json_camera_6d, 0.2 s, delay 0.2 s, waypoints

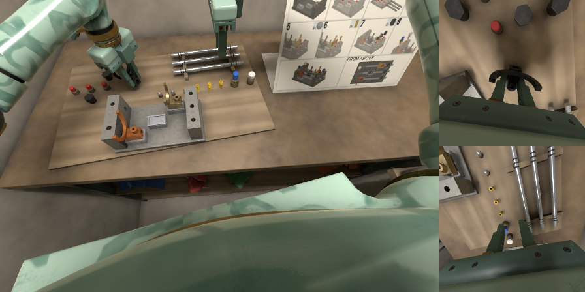R 4 -271 439, 0 40 91, -15 -90 40, 30. L -268 -210 498, 1 40 92, 39 -84 37, 24. Base. Camera 1252, 0 -40 -91
{"right": {"position": [0.004, -0.271, 0.439], "rotation": [-0.989, 0.134, -0.061, -0.147, -0.905, 0.400], "gripper": 0.030}, "left": {"position": [-0.268, -0.210, 0.498], "rotation": [-0.920, -0.356, 0.162, 0.391, -0.843, 0.369], "gripper": 0.024}, "base": [0.000, 0.000, 0.000]}

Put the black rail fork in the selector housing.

{"right": {"position": [0.005, -0.271, 0.439], "rotation": [-0.988, 0.140, -0.064, -0.154, -0.903, 0.400], "gripper": 0.030}, "left": {"position": [-0.247, -0.190, 0.467], "rotation": [-0.956, -0.270, 0.113, 0.292, -0.866, 0.405], "gripper": 0.013}, "base": [0.000, 0.000, 0.000]}
